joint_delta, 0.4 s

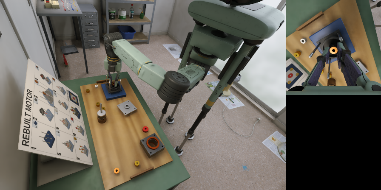R joints -13 102 83 110 76 92 43, 561 -316 88, 0 0 -100, -63 78 0, 19. Torso joints 571. Base. Camera 975 207 646, -58 -42 -69, -68 72 14

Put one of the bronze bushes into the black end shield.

R499496505500505497502493 B500500500
